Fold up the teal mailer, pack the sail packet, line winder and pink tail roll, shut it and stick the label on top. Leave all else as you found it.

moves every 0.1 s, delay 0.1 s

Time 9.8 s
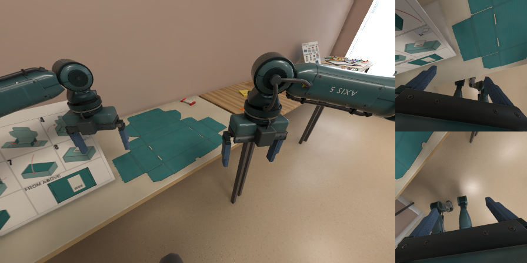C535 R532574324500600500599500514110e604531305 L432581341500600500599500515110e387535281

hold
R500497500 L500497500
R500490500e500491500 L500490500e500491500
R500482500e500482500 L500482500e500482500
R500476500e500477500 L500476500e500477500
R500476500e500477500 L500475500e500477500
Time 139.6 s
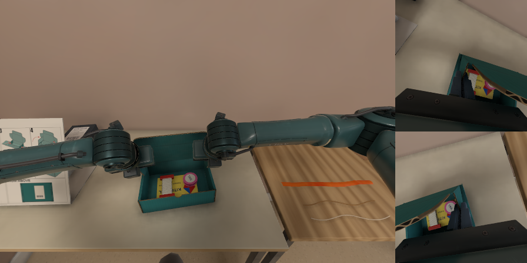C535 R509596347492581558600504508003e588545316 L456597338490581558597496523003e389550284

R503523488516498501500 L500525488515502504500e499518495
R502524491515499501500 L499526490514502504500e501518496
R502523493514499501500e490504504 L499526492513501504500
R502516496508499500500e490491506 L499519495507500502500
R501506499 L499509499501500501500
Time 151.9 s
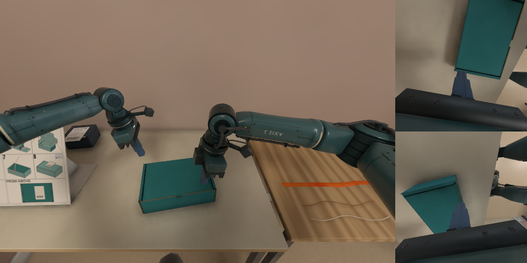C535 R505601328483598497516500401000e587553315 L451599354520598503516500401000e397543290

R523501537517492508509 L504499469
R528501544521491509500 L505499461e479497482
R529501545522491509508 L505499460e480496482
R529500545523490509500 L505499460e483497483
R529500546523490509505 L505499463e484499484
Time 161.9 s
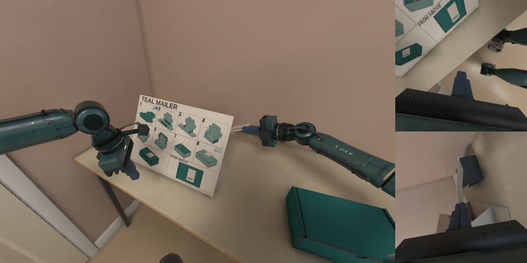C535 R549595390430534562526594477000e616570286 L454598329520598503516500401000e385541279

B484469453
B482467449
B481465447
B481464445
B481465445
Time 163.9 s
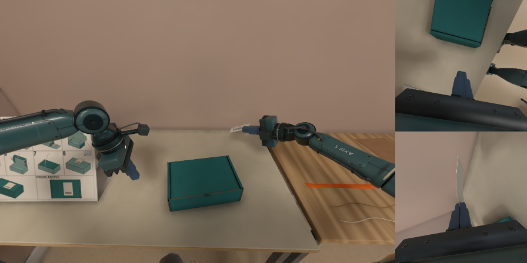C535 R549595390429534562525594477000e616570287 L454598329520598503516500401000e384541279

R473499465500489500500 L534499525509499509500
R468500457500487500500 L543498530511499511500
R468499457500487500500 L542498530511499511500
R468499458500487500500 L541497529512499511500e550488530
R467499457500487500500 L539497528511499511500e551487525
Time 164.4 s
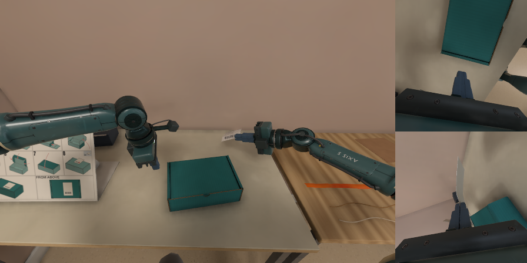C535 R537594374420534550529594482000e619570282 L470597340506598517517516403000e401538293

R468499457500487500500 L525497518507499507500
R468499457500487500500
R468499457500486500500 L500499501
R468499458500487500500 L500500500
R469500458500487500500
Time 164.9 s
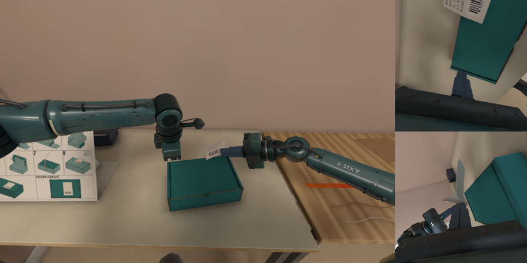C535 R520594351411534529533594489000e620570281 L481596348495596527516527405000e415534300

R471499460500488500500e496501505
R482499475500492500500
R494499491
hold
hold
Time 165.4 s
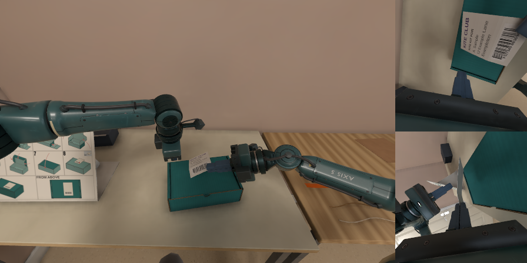C535 R508594336407534515534594495000e618571282 L481597348495596527515527405000e415534300

hold
hold
R499500501 L499500500
hold
R499500501
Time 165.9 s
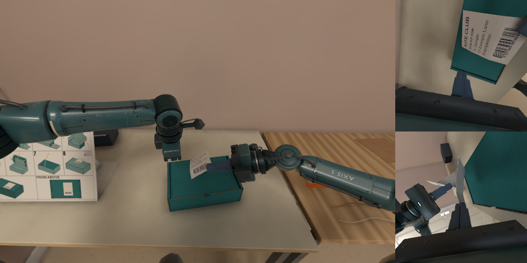C535 R508594336407534514534594495000e618571282 L481597347495596527515527405000e415534300

hold
hold
R500509502500501500500 L518505510500501500500
R500517504 L535510519
R503521503 L543512520500501500500
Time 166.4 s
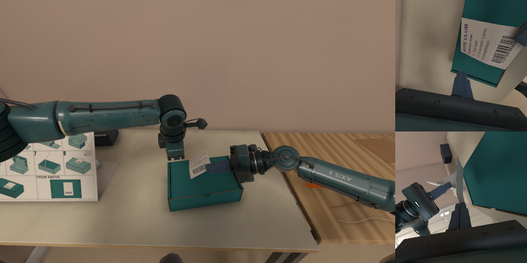C535 R508596337407534515534594495000e618572282 L485598350496596527515527405000e418535301

R505519500500501500500 L540512516
R506517499500501500500 L531516512
R506517499 L523522509
R505515499 L513523506
R503512499 L506522503
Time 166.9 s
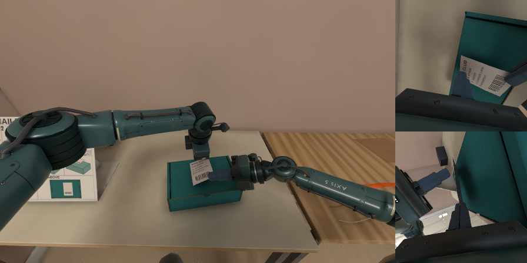C535 R510606337407534516534594494000e617576279 L502607357496596527514527405000e438542305

R502506500 L502518501
L500513500
L500510500e501503500
L500507500e501500500
hold
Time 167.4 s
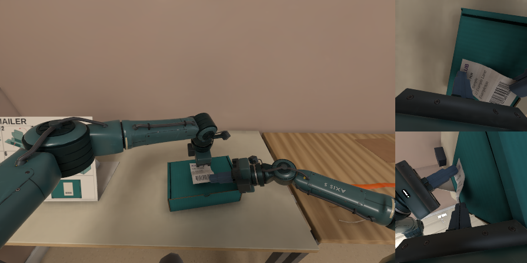C535 R511608337408535516534594495000e617578279 L503614358496596527514528405000e440547306

R500501499
hold
hold
R501498499499500501514
R504495499
R512493498500500501500
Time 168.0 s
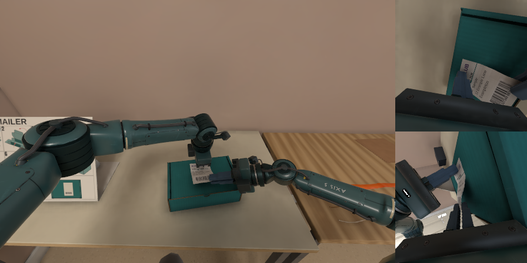C535 R511608337408535516534594494006e617578279 L503614358496596527514528405000e441546306

R521494497
R529497496
R528501492500500500496e513492479
R503505475e508501480
R478509461500500500488e502507487
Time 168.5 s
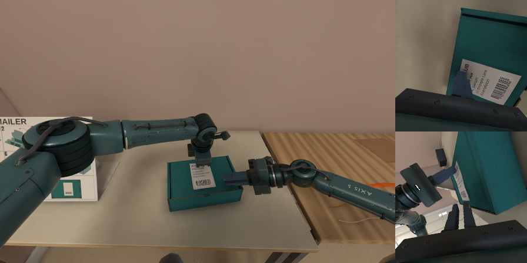C535 R523606333408535516534594494010e623573271 L503614358496596527514528405000e440546306

R477517471e497511494
R490524491
R498524505
R499519509e489521497 L500504499
R499510507 L501504492
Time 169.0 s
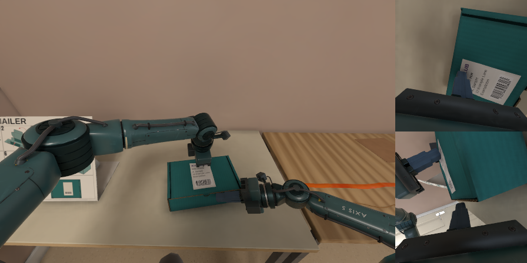C535 R516616324407534516534594495000e622579267 L503614358496596527514528405000e440546306

R500504503 L502504482
L504505474
L505505471
L505505470
L505505470e497497500
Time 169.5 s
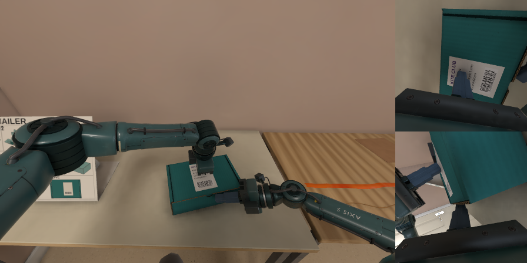C535 R515618325407534515534594494000e620583266 L504614348496596529514529405000e438545306

L505504470
L505504471
L504504475
L503504480
L502503486
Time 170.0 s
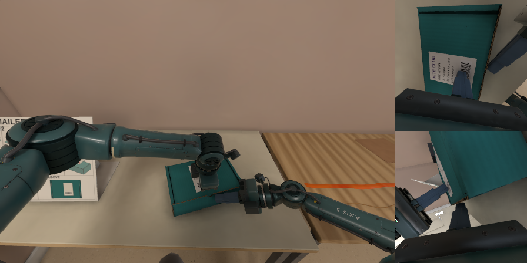C535 R515618325407535515534594494000e619583266 L506614336496596529514529405000e436544305

hold
hold
hold
L506503493
R501498500500500500510 L509500488499500500510
R508488493500501499500 L501486488499501500509
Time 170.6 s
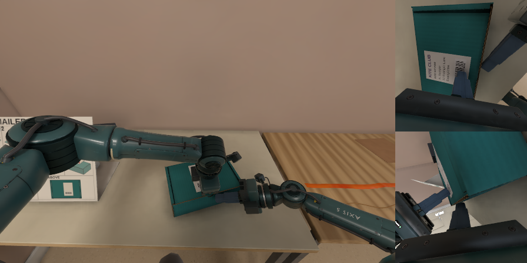C535 R515618325407535515534594494000e619583266 L506615334496596528514529405000e436544305

R515478485500501497523 L485471493499500500520
R520477486499500494500 L471468497
R523481494498500493521 L465478496500500500526e465484493
R525483499498499492500 L462484497e462484490
R526483500499499492522 L462484497500500500524e462488488
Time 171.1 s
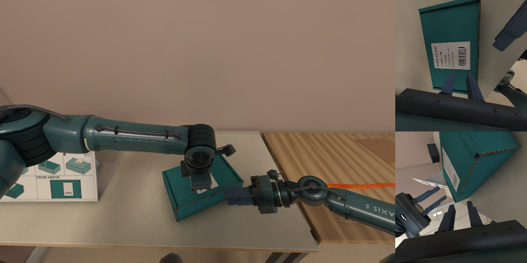C535 R524609321410542516541591493033e627568264 L498603329496596528514528405030e426538304

R526482500499500493500 L461483497e463489486
R526483500499500493522 L461484496499500500523
R525483499499500492500 L462485496
R524484499498500493500 L465486497
R515489500499500496500 L478491498
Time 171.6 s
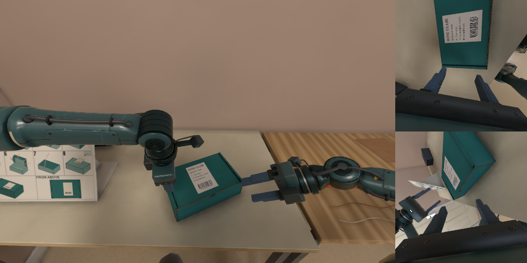C535 R538599320417554515553584491070e632545261 L478595327497596527514527405070e406532295

L492497500
L500500500500500501500
R500501500 L500500500
hold
hold
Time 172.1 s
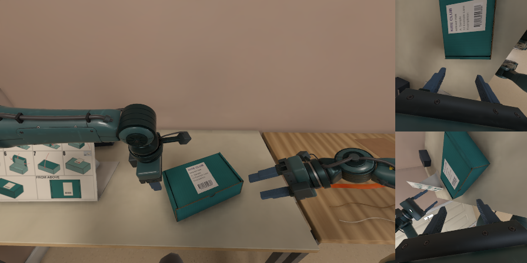C535 R541597320419557514556582490070e632538260 L472593327496596527514527405070e401531292

hold
hold
hold
hold
hold
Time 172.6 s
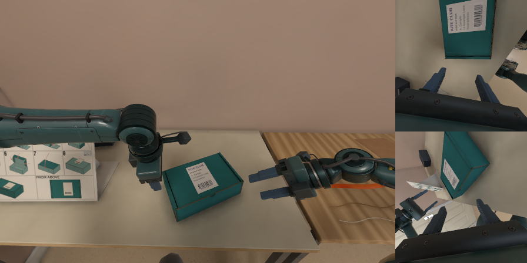C535 R541597320419557514556582490070e632538260 L472593327496596527514527405070e401531292

hold
hold
hold
hold
hold
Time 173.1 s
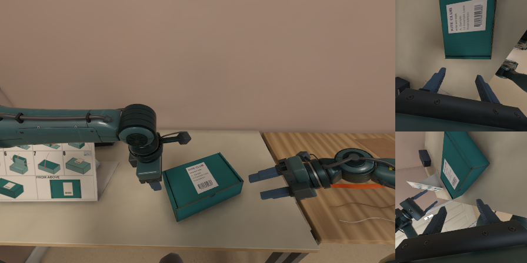C535 R541597320419557514556582490070e632538260 L472593327496596527514527405070e401531292

done
